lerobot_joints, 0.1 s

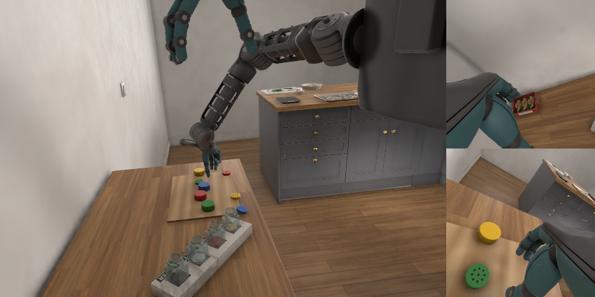R joints 52 89 -107 79 -115 61 -37, 205 -746 61, 0 0 -100, -67 -74 0, 54, tips 15 12 124, 24 81 125, 6 81 125, -10 40 66. L joints 111 14 -78 102 77 -101 85, 454 -59 573, 0 0 -100, -100 0 0, 96, tips 15 12 123, 21 -106 124, 4 -106 125, -13 -107 122. Torso joints 571. Base. Camera 639 349 591, -39 -85 -35, -90 43 -6
{"right_j1.pos": 51.9, "right_j2.pos": 88.5, "right_j3.pos": -106.5, "right_j4.pos": 79.4, "right_j5.pos": -114.9, "right_j6.pos": 61.1, "right_j7.pos": -37.4, "right_grip.pos": 56, "right_thumb_x.pos": 14.6, "right_thumb_y.pos": 12.1, "right_thumb_z.pos": 124.3, "right_index_x.pos": 24.0, "right_index_y.pos": 80.8, "right_index_z.pos": 125.3, "right_middle_x.pos": 6.1, "right_middle_y.pos": 81.1, "right_middle_z.pos": 125.0, "right_ring_x.pos": -10.1, "right_ring_y.pos": 40.1, "right_ring_z.pos": 65.6, "left_j1.pos": 111.4, "left_j2.pos": 14.2, "left_j3.pos": -78.4, "left_j4.pos": 102.3, "left_j5.pos": 76.6, "left_j6.pos": -100.5, "left_j7.pos": 85.3, "left_grip.pos": 100, "left_thumb_x.pos": 15.1, "left_thumb_y.pos": 12.0, "left_thumb_z.pos": 123.1, "left_index_x.pos": 21.1, "left_index_y.pos": -105.7, "left_index_z.pos": 124.2, "left_middle_x.pos": 4.0, "left_middle_y.pos": -106.3, "left_middle_z.pos": 125.3, "left_ring_x.pos": -12.5, "left_ring_y.pos": -106.8, "left_ring_z.pos": 121.6, "t1.pos": 571.1, "forward.pos": 0.0, "left.pos": 0.0, "turn_left.pos": 0.0}

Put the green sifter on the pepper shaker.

{"right_j1.pos": 52.4, "right_j2.pos": 81.5, "right_j3.pos": -104.1, "right_j4.pos": 66.9, "right_j5.pos": -102.4, "right_j6.pos": 68.7, "right_j7.pos": -35.5, "right_grip.pos": 56, "right_thumb_x.pos": 14.6, "right_thumb_y.pos": 12.0, "right_thumb_z.pos": 124.3, "right_index_x.pos": 24.0, "right_index_y.pos": 81.0, "right_index_z.pos": 125.3, "right_middle_x.pos": 6.1, "right_middle_y.pos": 81.2, "right_middle_z.pos": 124.9, "right_ring_x.pos": -10.0, "right_ring_y.pos": 40.1, "right_ring_z.pos": 65.7, "left_j1.pos": 111.4, "left_j2.pos": 14.3, "left_j3.pos": -78.3, "left_j4.pos": 102.3, "left_j5.pos": 76.6, "left_j6.pos": -100.5, "left_j7.pos": 85.2, "left_grip.pos": 100, "left_thumb_x.pos": 15.1, "left_thumb_y.pos": 12.0, "left_thumb_z.pos": 123.1, "left_index_x.pos": 21.1, "left_index_y.pos": -105.7, "left_index_z.pos": 124.2, "left_middle_x.pos": 4.0, "left_middle_y.pos": -106.3, "left_middle_z.pos": 125.3, "left_ring_x.pos": -12.5, "left_ring_y.pos": -106.8, "left_ring_z.pos": 121.6, "t1.pos": 571.1, "forward.pos": 0.0, "left.pos": 0.1, "turn_left.pos": 0.0}
